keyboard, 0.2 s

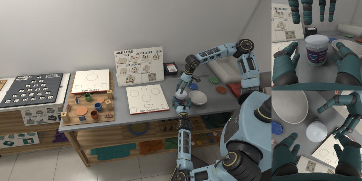R 361 749 771, 0 100 0, -70 0 -72, 98, tips 19 -57 131, 19 57 131, -19 57 131, -19 -57 131. L 351 827 710, 14 8 99, 99 0 -14, 98, tips 19 58 132, 19 -57 132, -19 -57 132, -19 57 132. Base. Camera 918, 1 72 70, 100 -2 0

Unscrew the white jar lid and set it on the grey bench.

R> f18 w1 e7 L> d5 f20 w18 q3 x10 thumb 0 -1 0 index 0 2 0 middle 0 2 0 ring 0 -2 0
